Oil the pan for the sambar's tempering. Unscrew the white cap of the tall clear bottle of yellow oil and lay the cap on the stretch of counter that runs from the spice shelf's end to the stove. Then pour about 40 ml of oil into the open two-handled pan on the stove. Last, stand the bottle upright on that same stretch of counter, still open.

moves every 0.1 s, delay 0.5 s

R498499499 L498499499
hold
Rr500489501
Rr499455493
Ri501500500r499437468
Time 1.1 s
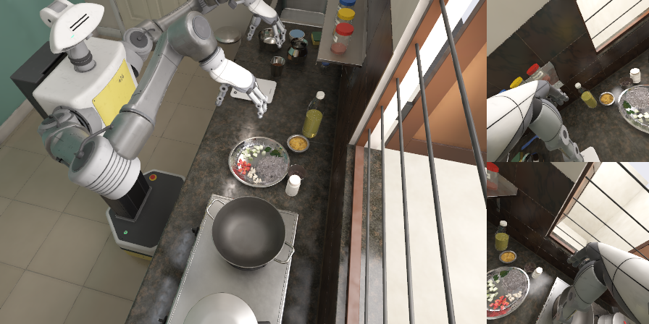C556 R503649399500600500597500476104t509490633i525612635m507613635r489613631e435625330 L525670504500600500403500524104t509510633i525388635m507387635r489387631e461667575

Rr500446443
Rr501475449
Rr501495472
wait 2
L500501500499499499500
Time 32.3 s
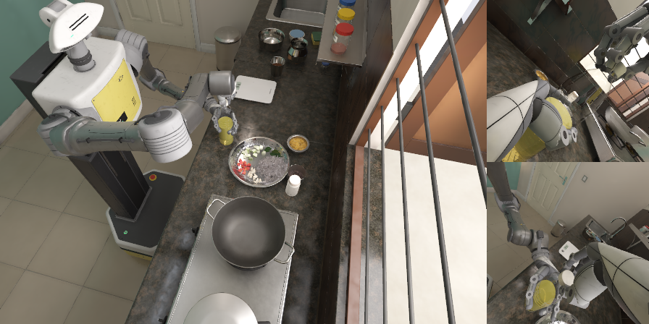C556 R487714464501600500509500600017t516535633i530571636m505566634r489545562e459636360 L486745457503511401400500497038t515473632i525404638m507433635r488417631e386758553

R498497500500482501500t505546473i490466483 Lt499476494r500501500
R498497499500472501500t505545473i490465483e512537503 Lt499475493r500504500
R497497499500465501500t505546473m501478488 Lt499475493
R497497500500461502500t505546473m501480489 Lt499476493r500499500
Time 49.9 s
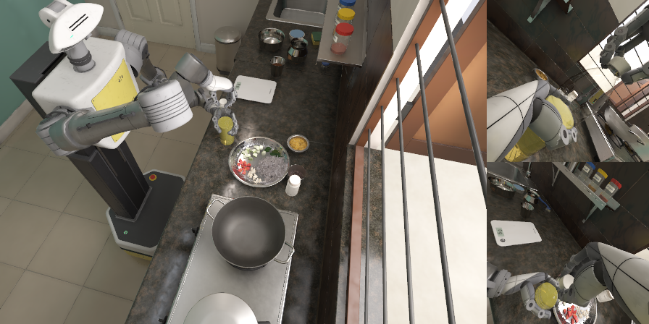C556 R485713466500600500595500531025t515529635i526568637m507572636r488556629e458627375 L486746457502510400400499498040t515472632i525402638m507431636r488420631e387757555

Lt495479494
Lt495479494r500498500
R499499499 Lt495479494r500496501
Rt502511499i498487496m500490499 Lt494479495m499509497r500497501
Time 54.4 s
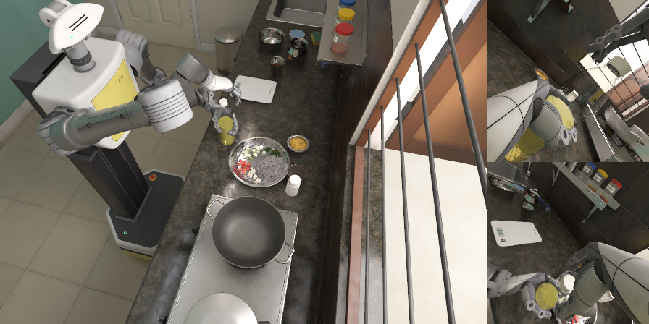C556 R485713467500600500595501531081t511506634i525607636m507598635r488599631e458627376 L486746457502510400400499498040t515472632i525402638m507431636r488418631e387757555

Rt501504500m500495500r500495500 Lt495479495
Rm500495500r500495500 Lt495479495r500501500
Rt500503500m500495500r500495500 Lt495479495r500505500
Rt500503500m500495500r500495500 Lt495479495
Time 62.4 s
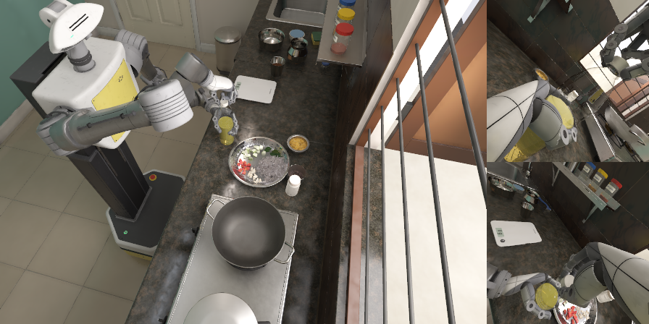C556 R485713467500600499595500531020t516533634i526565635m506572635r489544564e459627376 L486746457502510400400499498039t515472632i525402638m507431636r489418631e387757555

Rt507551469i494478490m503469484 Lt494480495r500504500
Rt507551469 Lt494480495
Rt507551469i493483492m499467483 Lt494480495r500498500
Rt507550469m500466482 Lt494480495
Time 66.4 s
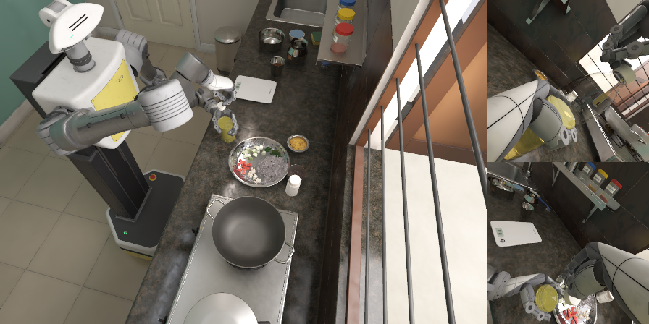C556 R485713467500600499595500531000t521559625i522564634m507553629r489545615e458627376 L486746456502511401400501498038t515472632i526404638m507432635r489418631e387758554

R498480499r502512508e493486498 Lt502477494
R496483497r504501504 Lt502476494r500502500
Rr502494502 Lt502476494r500504499
Rr500494502 Lt502476493r500503499
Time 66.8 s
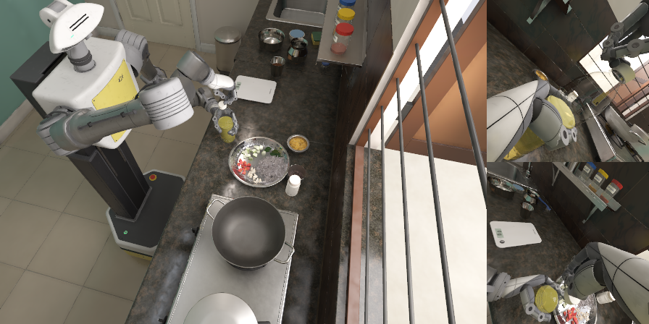C556 R486712468499600499595501531000t521559625i522565634m507554631r488548617e459627377 L486746457502510401400500498038t515471631i525403638m507432635r489421631e387757555

Rr499497502 Lt502476493r500497500
Lt502476494r500495501
Rt498489505i503508501m501516513 Lt502477494r500498501
Rt492459510i502514501m501519514 Lt502476494r500505499
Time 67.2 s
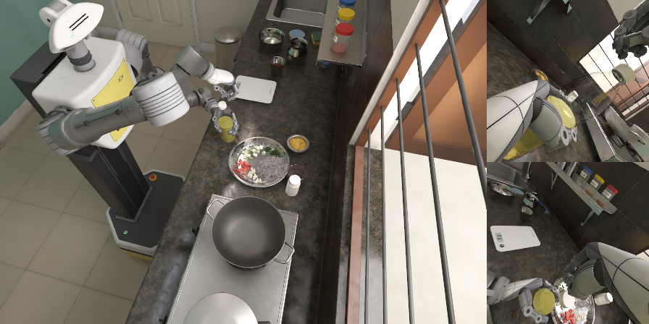C556 R486706468500600500595500531000t521559625i522565635m505541619r489562627e456623376 L486746457502510401400500498038t515472631i525403638m507432635r489417631e387757555

R499499499i502514501m501518511 Lt502476494m499508498r500505499
Ri501512500m500517505 Lt502476494r500501500
Rt498489500m500516503 Lt502476493r500495501
Rm500517503 Lt502476493
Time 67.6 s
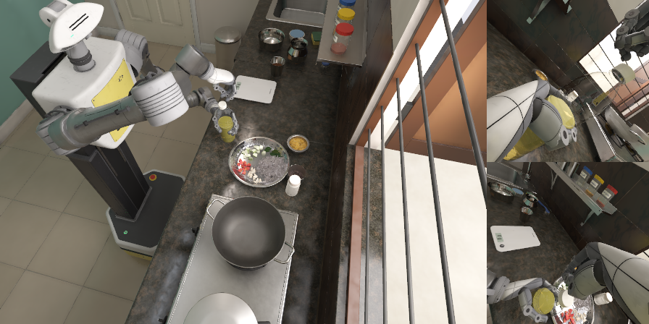C556 R486706468500600500595500531000t521559625i522565635m505541618r489557630e456623376 L486746457502510401400500498038t515472631i525403638m507432635r489417631e388757555

Rm501515502 Lt502476493r500499500
Lt502477493r500505499
Lt502477494
Rm500502500 Lt502477494r500502500
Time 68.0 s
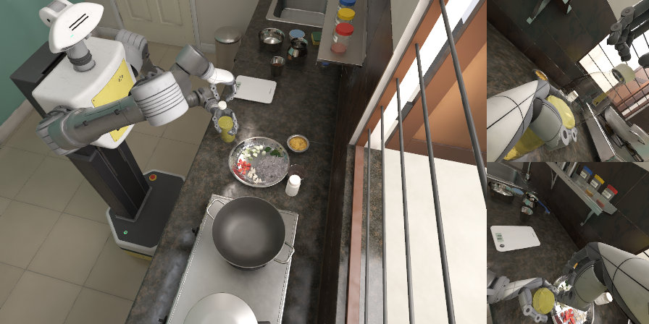C556 R486706468500600500595500531033t514521635i525579636m506562632r489557630e456623376 L486746457502510401400500498038t515472632i525403638m507432636r489420631e388757555

Lt502477494r500496501
Lt502477493
Lt502476494
Lt502477494r500503499
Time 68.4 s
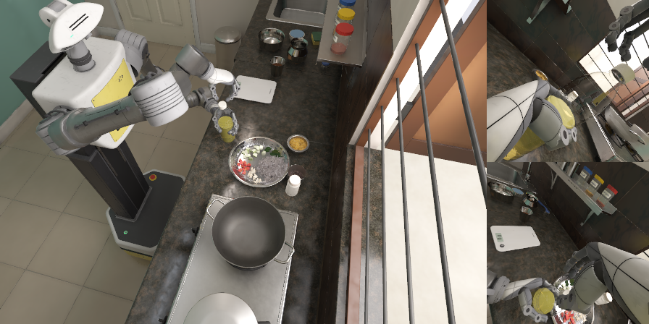C556 R486706468500600500595500531047t513519634i525582635m507581635r489557630e456623376 L486746457502510401400500498038t515471631i525403638m507432636r489418631e388757555

L499505500t502477494r500505499
L500506502t502476494r500504499
L501506504t502477494r500498500
L502506506t502477494r500496501
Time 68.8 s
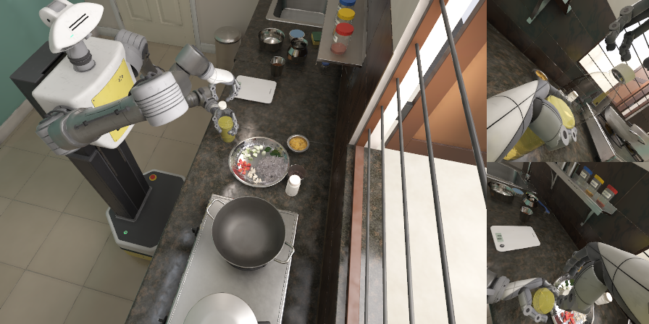C556 R486706468500600500595500531048t513518634i525582635m507583635r489557630e456623376 L486746457502510401400500498038t515471631i525403638m507432636r489417632e388757555

L503506507t502476494
L503505506t502476494r500501500
L502504504t502476493r500503499
L501503503t502476493
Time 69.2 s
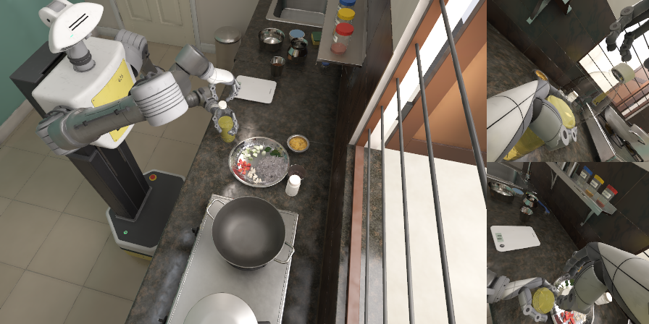C556 R486706468500600500595500531048t513518634i525582635m507583635r489557630e456623376 L486746457502510401400500498038t515472631i525403638m507432636r489421631e388756556

Lt502476493r500499500
Lt502477494
L500502500t502477494
Lt502476494r500501500
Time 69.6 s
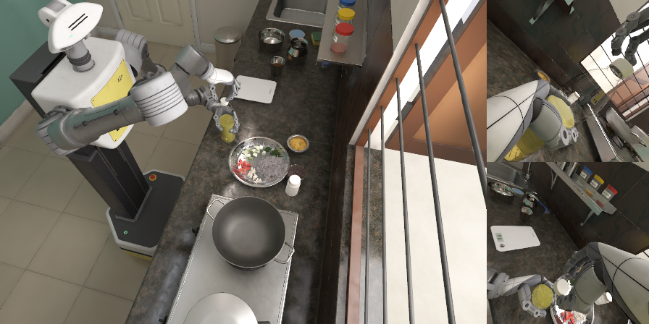C556 R486706468500600500595500531048t513518634i525582635m507583635r489557630e456623376 L487746460502509400400499498038t515472632i524403638m507432636r488417631e389755559

R499499499500501500500 Lt502476494r500502500
R499499499500504500500 Lt502476494i500508501
R499500500500507500500 Lt502476493r500499500
R500500500500511500500 Lt502476493r500497500
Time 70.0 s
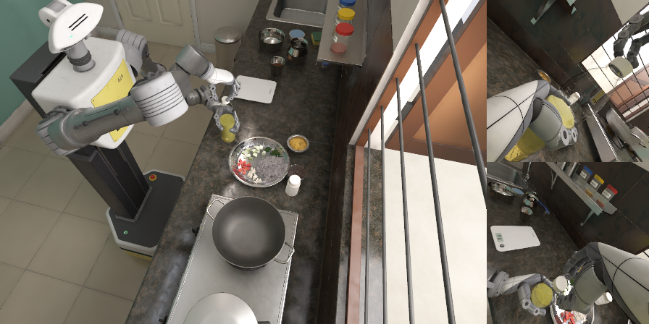C556 R486706468500600500595500531048t513518634i525582635m507583635r489557630e456623376 L487746461502509400400498498038t515472631i524403638m507432636r488419631e389754559

R500500500500515500500 Lt502476494
R500501499500518500500 Lt502477494i501509501r500501500
R500501500500519500500 Lt502477494r500504500
R500501500500519500500e497494522 Lt502476494
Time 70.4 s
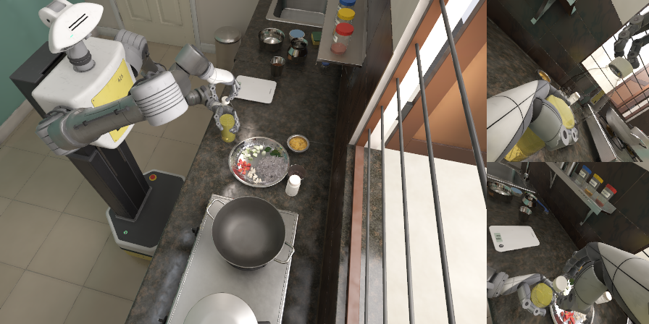C556 R486706468499600500596500529048t513518634i525582635m507583635r489557630e456622377 L487746460502509400400498498038t515472632i524403638m507432636r489420631e389754559

R499501500499519499500 Lt501476494r500499500
R499501500499519499500 Lt501476494i501508501r500496500
R500501500499518500500 Lt501476494
R500502499500517500500 Lt501476494r501500500
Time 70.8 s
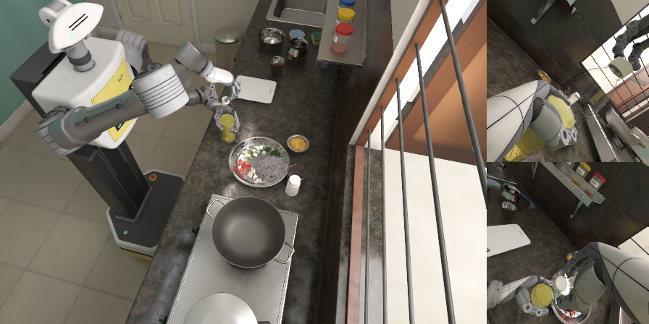C556 R486706468499600500600501509048t513518634i525582635m507583635r489557630e456621382 L487746460502509400400498498038t515472632i524403638m507432636r488417631e389754559

R500505499500514500500 Lt501476494r500504500
R499509500 Lt501476494
R500511500500502500500 Lt501476494r499500500
R500511501 Lt501476494r500496500
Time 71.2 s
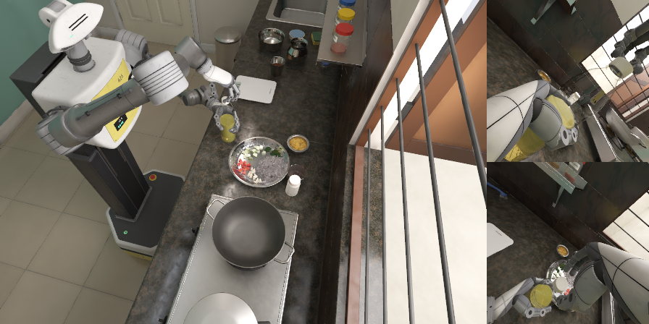C556 R486707468500600500598500481048t513518634i525582635m507583635r489557630e455619391 L487746461502509400400498498038t515472632i524403638m507432636r488419631e389754559

R500508501 Lt501476494
Lt501476494r500499500
Lt501476494r500505500
Lt501476494i500507501r500505500
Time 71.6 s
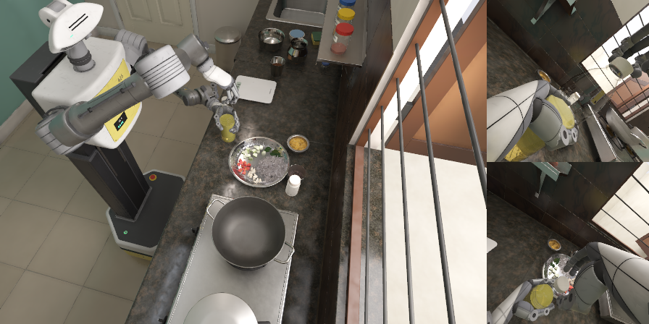C556 R487709468499600501593501463048t513518634i525582635m507583635r489557630e455621397 L487746461502509400400498498038t515472632i525403638m507432636r489420631e389755559

Lt501476494r500501500
Rt503516500i500487500m500488500 Lt501476494r500496500
Rt506533497i501486500m500484499 Lt501476494i501509501
Rt507537493i499479495m499478491 Lt501476494m499507498
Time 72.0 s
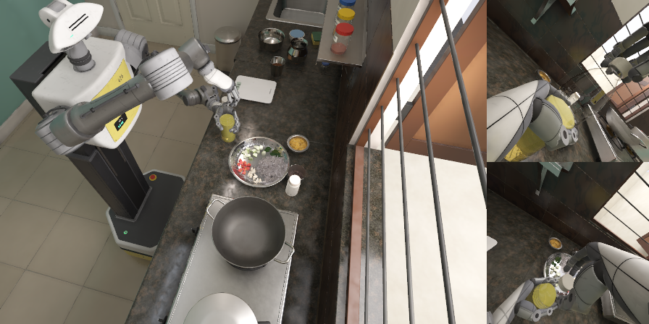C556 R487713469499600501593501463048t513518634i525582635m507583635r489557630e456623398 L487746461502509400400498498038t515472632i525403638m507432636r489417631e389755559

Rt507539488i498478492m499479490 Lt501476494r500503500
Rt509545479i497478492m499479490 Lt501476494r500505500
Ri497478492m500480490 Lt501476494r500503500
Ri496479491m500479489 Lt501477493m499508497r500497500
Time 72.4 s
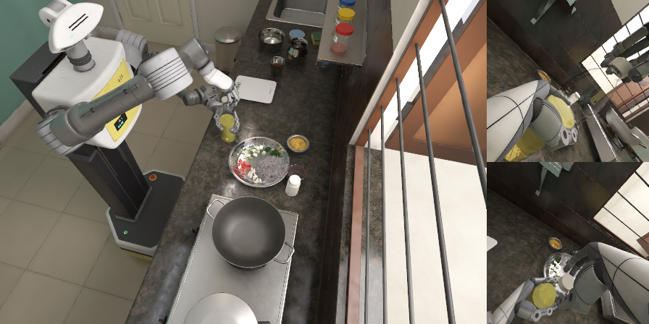C556 R487713469499600501593501463043t514521634i525580635m507581635r489557630e456623398 L487746460502509400400498498039t515472632i525402638m507432636r488420631e389755559

Ri495478491 Lt501477493
Lt501477494
R500500499499500499500i495479492 Lt501477495r500502500
Lt501477494r500504500
